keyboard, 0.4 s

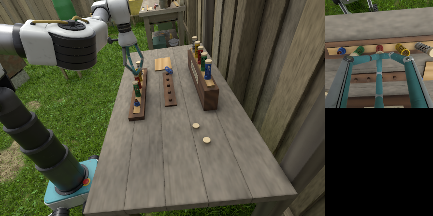R -188 398 785, -1 100 0, 53 1 85, 0, tips 0 -3 199, 4 4 199, -4 4 199. Base. Camera 1316, -8 63 77, 99 12 0

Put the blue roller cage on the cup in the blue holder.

> r16 z37 thumb 0 -37 7 index 34 20 8 middle -35 20 8
